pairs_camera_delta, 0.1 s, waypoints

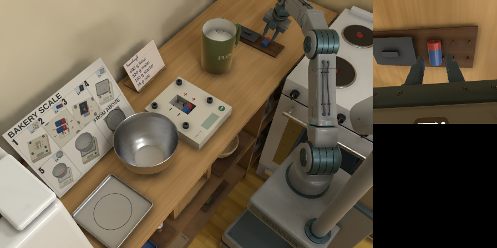R 378 -404 1655, -16 47 87, 78 60 -18, 35. Camera 1182, 0 -58 -82

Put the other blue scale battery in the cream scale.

position x=-2 y=+6 z=+11 rotation rx=+0.4 ry=+0.1 rz=+0.0
